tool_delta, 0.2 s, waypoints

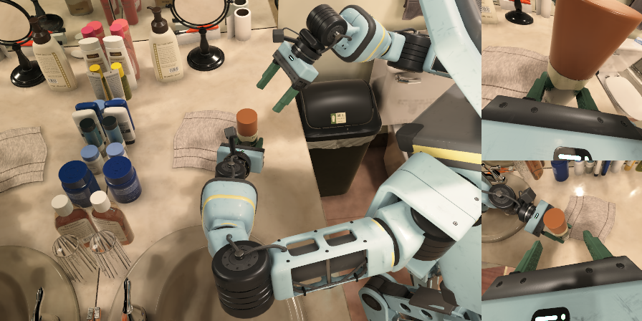R 50 757 781, -60 75 -27, -40 1 91, 80. L -4 897 755, 21 40 89, 97 -2 -22, 51. Camera 1744, -2 79 61, 100 3 0

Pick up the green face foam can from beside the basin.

R502500512498498501500 L503513513493500503490
